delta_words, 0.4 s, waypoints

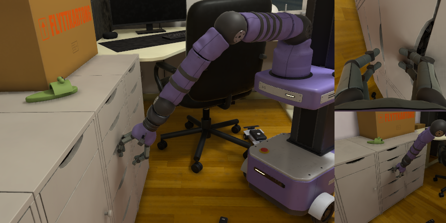R -177 605 982, -58 81 5, -81 -58 8, 41, tips 18 -30 147, 18 27 146, -18 28 146, -18 -30 147. Camera 1032, -2 40 92, 100 5 0

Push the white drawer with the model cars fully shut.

R right 10 down 2 tipright 2 open 32t500487500i500524500m500523499r500487500
